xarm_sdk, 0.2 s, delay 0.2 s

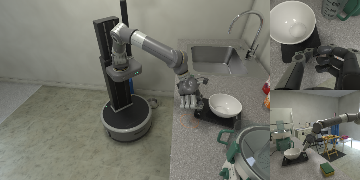R 845 61 63, 53 15 -83, 28 -96 0, 0, tips 0 1 176, 30 14 132, 0 15 132, -30 14 132. Camera 1174 -478 667, -68 36 -63, 53 85 -8
arm.set_servo_cartesian([844.7, 61.1, 62.5, 179.9, -33.7, 16.2])
arm.set_gripper_position(0)
arm.move_thumb(0.0, 0.5, 175.8)
arm.move_index(30.3, 14.0, 132.5)
arm.move_middle(0.0, 14.8, 132.0)
arm.move_ring(-30.3, 14.0, 132.5)

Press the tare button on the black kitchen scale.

arm.set_servo_cartesian([812.0, 52.1, 132.8, 179.9, -33.7, 16.3])
arm.move_thumb(0.0, -0.6, 175.8)
arm.move_index(30.3, 14.1, 132.4)
arm.move_middle(0.0, 14.6, 131.9)
arm.move_ring(-30.3, 14.1, 132.4)
